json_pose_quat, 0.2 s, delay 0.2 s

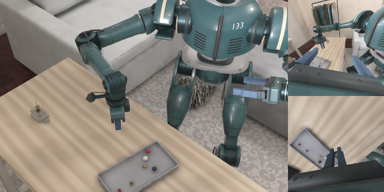R 462 -296 127, 0 0 -100, -92 -39 0, 10. L 377 102 335, -20 -95 -24, -90 28 -33, 110. Base. Camera 1274 7 1119, -69 -18 -70, -25 97 0
{"right": {"position": [0.462, -0.296, 0.127], "rotation": [0.001, -0.835, 0.551, 0.002], "gripper": 0.010}, "left": {"position": [0.377, 0.102, 0.335], "rotation": [0.404, 0.380, -0.690, 0.465], "gripper": 0.110}, "base": [0.000, 0.000, 0.000]}

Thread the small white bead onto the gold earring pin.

{"right": {"position": [0.441, -0.399, 0.128], "rotation": [0.001, -0.857, 0.515, 0.001], "gripper": 0.008}}
